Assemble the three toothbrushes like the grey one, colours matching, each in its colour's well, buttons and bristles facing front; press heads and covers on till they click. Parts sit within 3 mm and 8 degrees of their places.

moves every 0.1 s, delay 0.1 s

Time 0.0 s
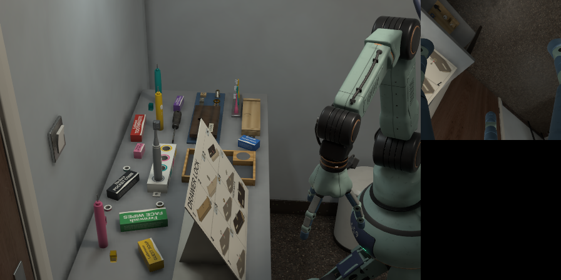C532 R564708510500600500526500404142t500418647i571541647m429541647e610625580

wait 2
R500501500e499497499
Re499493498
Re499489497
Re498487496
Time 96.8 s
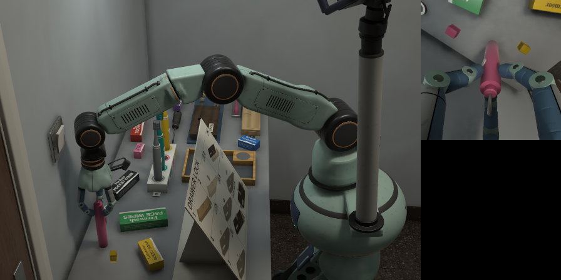C532 R420736552498600502505502400019t500482646i515509646m485508646e502649570

R501494500t500537472i456475453m544475453
R501484501500501500500t500536473m543476454
R504476510500505500500t500535474i457474453
R509472523501510500500
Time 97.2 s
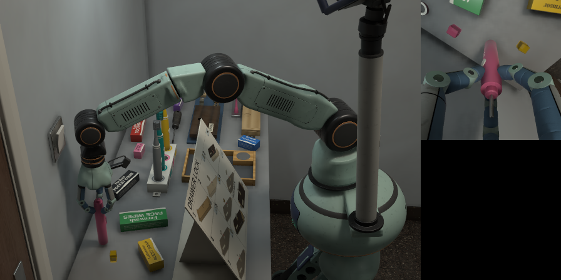C532 R421732552498600502503502400017t500484645i514509646m486508646e504646571

R513470538500515500500t500534474
R515473550500520500500
R514478557500523499500
R511482561500525499500
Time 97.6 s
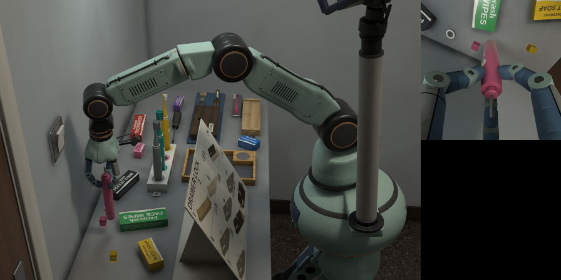C532 R427720570498600502478502403017t500484645i514509646m486508646e511633581

R508485563501527500500
R506488563501527500500
R505490564501528499500
R503492563500528499500
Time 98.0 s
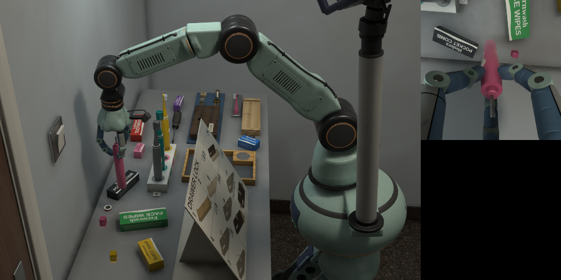C532 R430714598499600503441502420017t500484645i514509646m486508646e514630593

R501493563500528500500
R501494564501528500500
R505496563501527500500
R511500562501526500500
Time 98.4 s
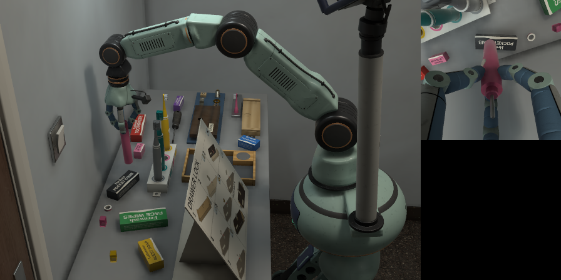C532 R432711630501600503410502456017t500484645i514509646m486508646e513633606

R522504553501524500500
R538510541501522500500
R545511525501519500500
R545511512500516500500
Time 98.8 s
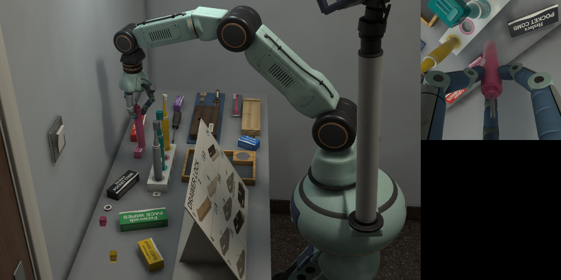C532 R444714647502600503401502486017t500484645i514509646m486508646e520627613

R535513504500512499500
R519516501500508499500
R507514500
hold
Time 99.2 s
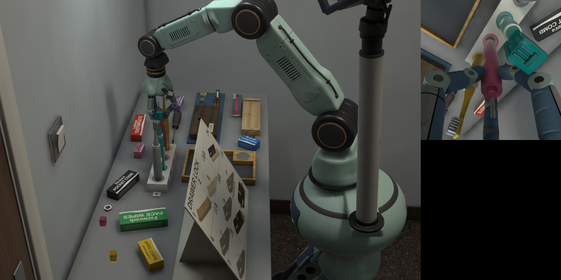C532 R456721649502600502400502502017t500484645i514509646m486508646e525623613

hold
Rt500534475i457473452m544476453
R500500500
R500503501500501501500
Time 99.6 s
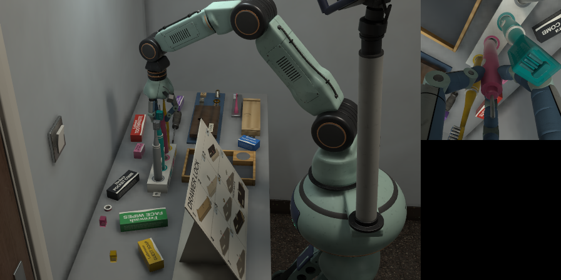C532 R456721649503600502400502502017t500484645i514509646m486509646e525623613

R501507502500502503500
R502509503500502504500
R502510502500502504500
R501511501
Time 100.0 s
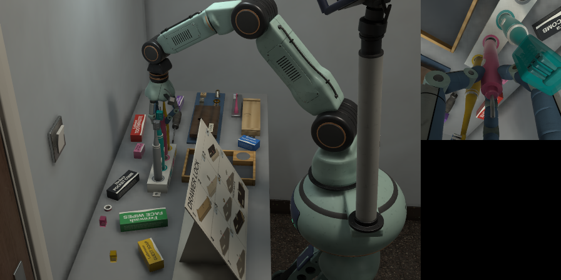C532 R456724650498600502400498504017t500484645i514509646m486509646e526623613

R500510500
R500510499
R500512500
R500513500
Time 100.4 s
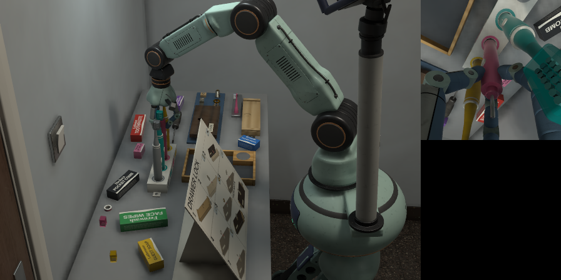C532 R457729650497600502400497505017t500484645i514509646m486509646e524624614

R500512500
R500508500
R500505500
R500503500
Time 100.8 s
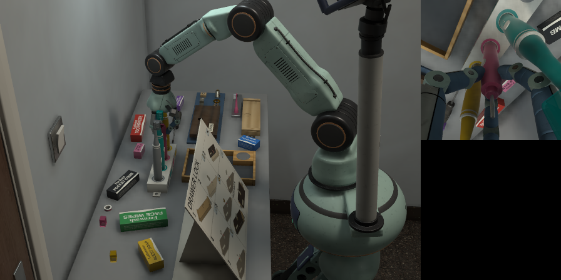C532 R457734650497600502400497505017t500484645i514509646m486509646e523626615

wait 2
Rt500527483i463477467m537480468
Rt500510495i485491492m515492492
Rt500499500i501500500m499500500
Rt500497500i502502500m498502500
Rt500496500i504502500m497502500
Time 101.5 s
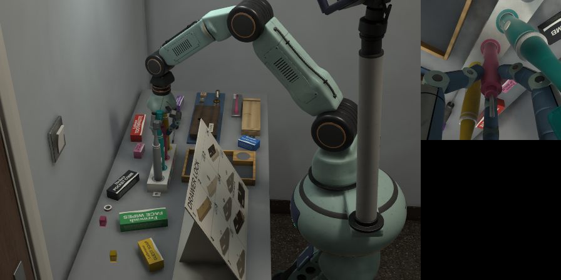C532 R457734650497600502400497505022t500481645i517510647m484510647e523626615

Rt500491501i508504500m492505500
Rt500491501
Rt500496501i504502500m495502500
R500498500
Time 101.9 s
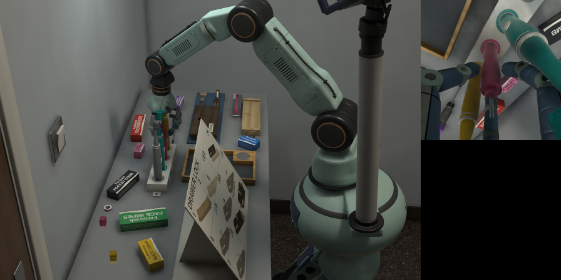C532 R457734650497600502400497505038t500472646i523513647m477514647e523626615

R500489500
R500477500
R501464500
R500457500
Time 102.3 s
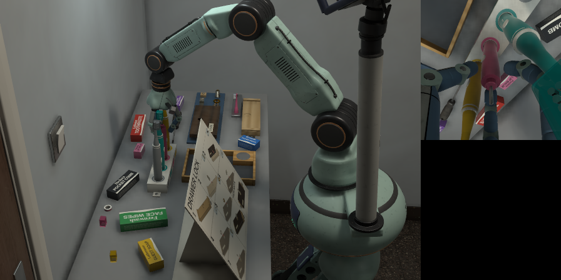C532 R457727650497600502400497505038t500473646i523514647m477513647e526622613

R490461499
R476471499
R457487499
R445502497
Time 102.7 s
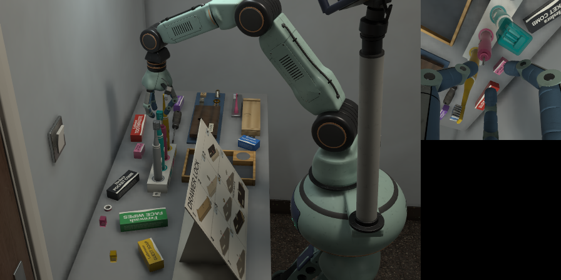C532 R450712650497600502400497505038t500473646i523514647m477513647e523625613

R448516487499501500500
R457525474
R471531459
R484534450
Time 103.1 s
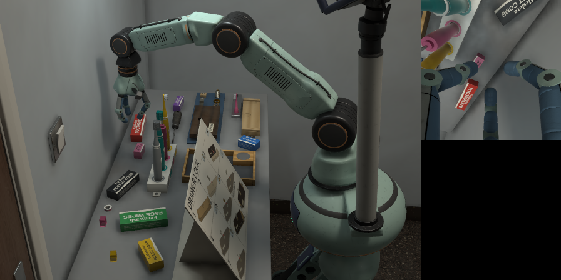C532 R429720642498600501400498506038t500473646i523514647m477513647e509640611

R492534446500501501500
R495534445
R494534446
R490535446
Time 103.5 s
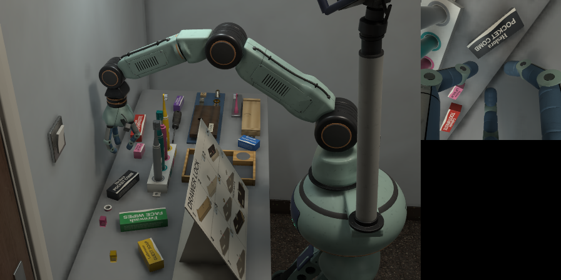C532 R425735618497600501400497507038t500473646i523514647m477513647e505642600

R486533449500501501500
R485532453
R487525464
R491518475
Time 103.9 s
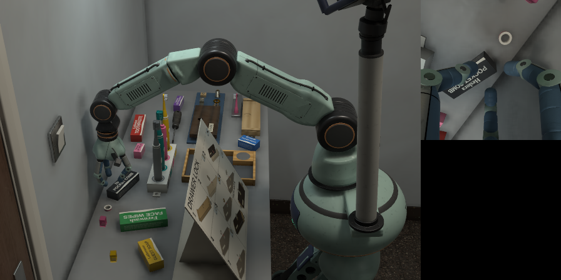C532 R418750595497600502400497508038t500473646i523514647m477513647e499652591

R495509487
hold
hold
hold
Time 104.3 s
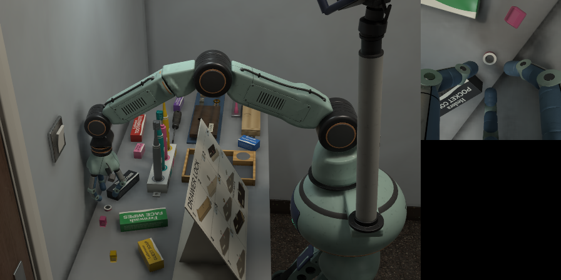C532 R417752592497600502400497508038t500473646i523514647m477513647e498654589

hold
R500511501
R501521501
R501524501
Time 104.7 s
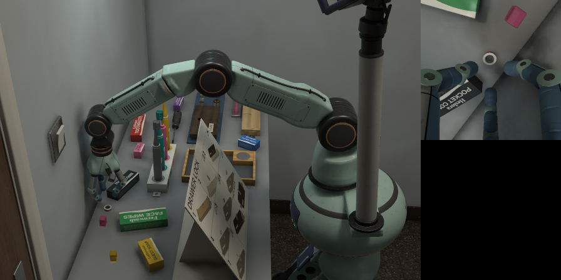C532 R417757592497600501400497508038t500473646i523514647m477513647e497656590

R500522501
R500519500
R500513500
R500506500
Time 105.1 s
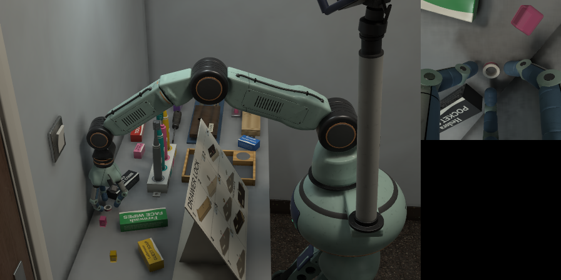C532 R417765592497600501400497508038t500473646i523514647m477513647e495661590

hold
R500500500
hold
Rt500505500i495497500m504498500
hold
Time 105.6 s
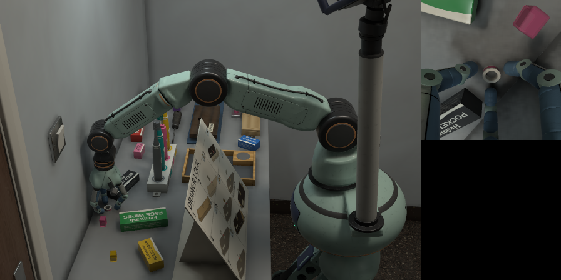C532 R417765592497600501400496508036t500474646i523513647m477513647e495661590

Rt500505500i495497500m504498500
Rt500505500i495497500m504498500
Rt500505500i495497500m504498500
Rt500505500i495497500m504498500
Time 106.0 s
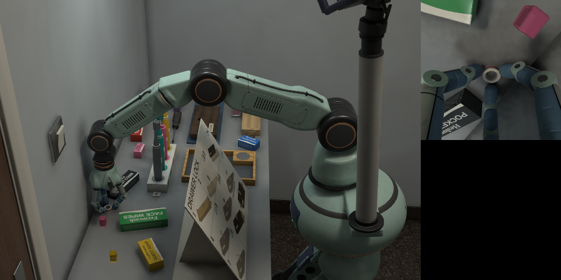C532 R417765592497600501400496508023t500481646i516510647m482510647e495661590

Rt500505500i495497500m504497500
Rt500501500i498499499m501499500
Rt500504498i493496496m507496497
Rt500508495i488493492m512493493
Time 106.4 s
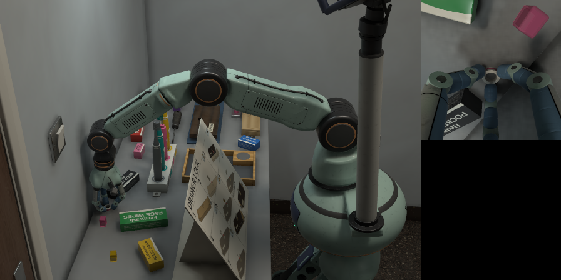C532 R417765592496600501400496508017t500484647i513508646m484509647e495661590

R500499500t500511494i486492492m514492492
R501490501t500507497i492495496m509495496
R503479505t500503499m506497497
R508467519t500504498i493496496m507497496
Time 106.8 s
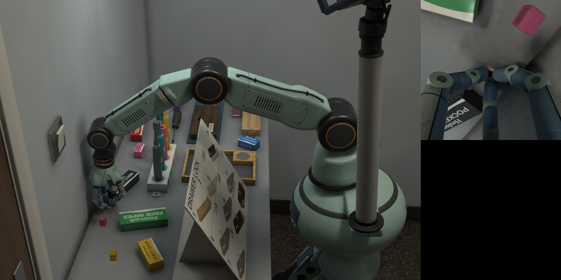C532 R418759594496600501400496508009t500487645i510506644m488507645e497657590

R514463533499500499500t500506498i492496496m507496496
R515462545t500507497i491495495m508495495
R513464552m509494495
R510465556500500499500t500507496i491494494
